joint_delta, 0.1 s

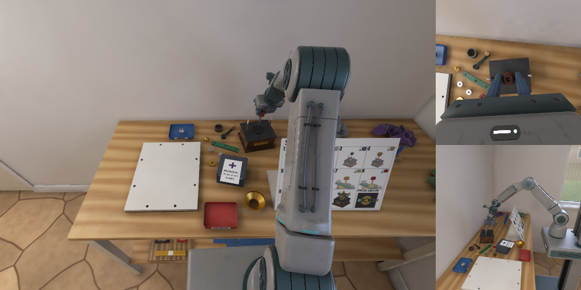R joints 9 42 -2 88 23 27 142, 721 -89 199, 43 8 -90, 16 -99 -1, 30. Torso joints 591. Base. Head -3 49. Camera 2 146 800, 66 -3 -75, -5 -100 0

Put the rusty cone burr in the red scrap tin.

R526452532510475547459470 B500500500
